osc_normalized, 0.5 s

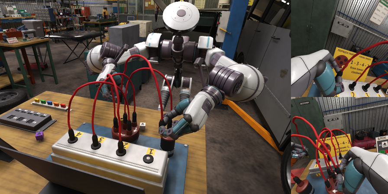R 899 -135 197, 24 61 -75, 94 -33 3, 5, tips 24 36 134, 28 68 136, 9 56 79. L 1058 74 222, 15 -78 -61, -98 -19 0, 4, tips 24 -39 133, 27 -71 135, 9 -56 78. Base. Camera 1450 140 536, -85 -25 -47, -29 96 2

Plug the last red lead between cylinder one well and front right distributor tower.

[0.047, 0.058, -0.242, 0.190, -0.020, -0.054, 1.00, -0.006, -0.051, 0.026, -0.013, 0.044, 0.031, 0.000, 0.000, -0.013, 0.150, -0.157, -0.321, -0.094, 0.002, 0.013, 1.00, -0.008, 0.036, 0.020, -0.012, -0.032, 0.020, 0.000, 0.000, 0.000, 0.000, 0.000, 0.000]
